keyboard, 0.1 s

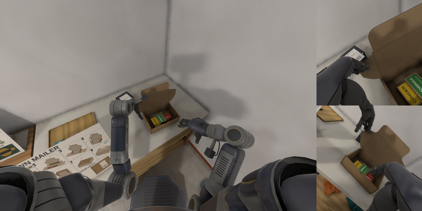R 160 523 244, -11 99 13, -66 -17 73, 96, tips 15 -12 123, 24 106 124, 6 106 126, -10 40 66, -21 39 59. L -120 525 393, 28 95 10, 37 -1 -93, 96, tips 16 12 123, 21 -102 125, 4 -106 125, -12 -107 122, -28 -104 102. Base. Camera 726, 0 77 64, 100 0 0

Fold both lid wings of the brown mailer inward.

L> a2 r9 w9 q2
